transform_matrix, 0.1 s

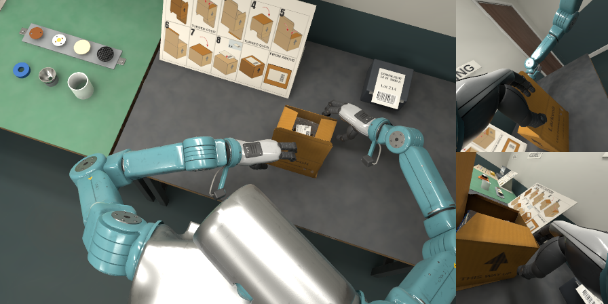R 553 -96 919, -1 36 -93, 61 74 28, 55, tips 15 12 124, 21 82 126, 4 82 126. L 364 19 1043, 23 -37 -90, -48 76 -43, 55, tips 15 -12 124, 21 -82 125, 4 -82 125. Base. Camera 10 18 2102, 30 11 -95, 33 -94 0
right matrix: -0.793 0.608 -0.011 0.553 0.565 0.743 0.358 -0.096 0.226 0.278 -0.933 0.919; gripper: 0.055; thumb: 0.015 0.012 0.124; index: 0.021 0.082 0.126; middle: 0.004 0.082 0.126
left matrix: -0.847 -0.478 0.231 0.364 -0.531 0.763 -0.368 0.019 0.000 -0.434 -0.901 1.043; gripper: 0.055; thumb: 0.015 -0.012 0.124; index: 0.021 -0.082 0.125; middle: 0.004 -0.082 0.125
base: 0.000 0.000 0.000

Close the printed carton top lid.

right matrix: -0.794 0.608 -0.010 0.553 0.565 0.743 0.359 -0.095 0.226 0.279 -0.933 0.919; middle: 0.004 0.082 0.125
left matrix: -0.845 -0.478 0.240 0.364 -0.535 0.757 -0.376 -0.007 -0.002 -0.446 -0.895 1.043; gripper: 0.056
